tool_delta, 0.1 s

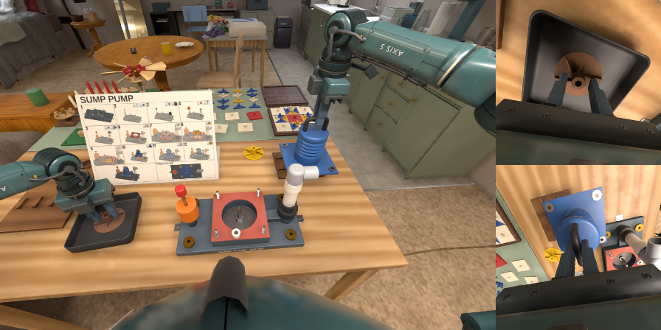R 191 296 480, -2 100 0, 8 0 -100, 12. L -412 513 317, 0 100 1, 95 -1 32, 36. Base. Camera 546, 0 70 71, 100 0 0

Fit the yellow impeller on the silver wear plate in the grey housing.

R499501494500500500488 L499500499499501501500 B500500500
